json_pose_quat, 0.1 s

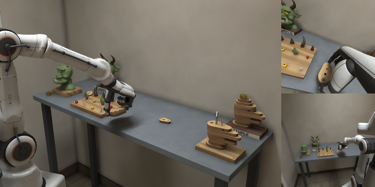R 565 -182 922, 14 19 -97, 83 -55 1, 60, tips 21 10 176, 21 121 178, 9 61 94, -13 58 84, -30 57 76. Base. Camera -713 -725 1513, 89 30 -35, 31 -95 -1
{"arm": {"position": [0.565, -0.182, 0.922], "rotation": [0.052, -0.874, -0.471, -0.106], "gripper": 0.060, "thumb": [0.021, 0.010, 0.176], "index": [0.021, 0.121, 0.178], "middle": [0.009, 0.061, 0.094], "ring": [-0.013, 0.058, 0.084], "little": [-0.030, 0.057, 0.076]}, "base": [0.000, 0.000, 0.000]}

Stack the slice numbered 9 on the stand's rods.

{"arm": {"position": [0.554, -0.205, 0.943], "rotation": [0.082, -0.878, -0.441, -0.166], "gripper": 0.045, "thumb": [0.022, 0.017, 0.177], "index": [0.022, 0.115, 0.178], "middle": [0.009, 0.062, 0.092], "ring": [-0.015, 0.059, 0.082], "little": [-0.030, 0.058, 0.074]}}
